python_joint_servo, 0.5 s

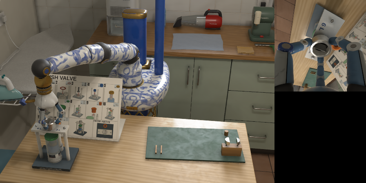R joints 9 62 -51 34 43 94 150, 636 -244 213, 0 -1 -100, -100 10 0, 46, tips 0 -30 146, 28 15 146, -27 17 146. Torso joints 576. Base. Camera 1836 309 1102, -85 -13 -51, -14 99 -1
arm.servo_j([0.162, 1.086, -0.895, 0.592, 0.758, 1.641, 2.624])
arm.gripper.move(0.046)
arm.move_thumb(0.000, -0.030, 0.146)
arm.move_index(0.028, 0.015, 0.146)
arm.move_middle(-0.027, 0.017, 0.146)
torso.move(0.576)
base.move(0.000, 0.000, 0.000)

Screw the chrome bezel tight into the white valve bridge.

arm.servo_j([0.152, 1.091, -0.913, 0.603, 0.773, 1.635, 2.567])
arm.gripper.move(0.050)
arm.move_thumb(0.000, -0.032, 0.146)
arm.move_index(0.029, 0.016, 0.146)
arm.move_middle(-0.029, 0.018, 0.146)
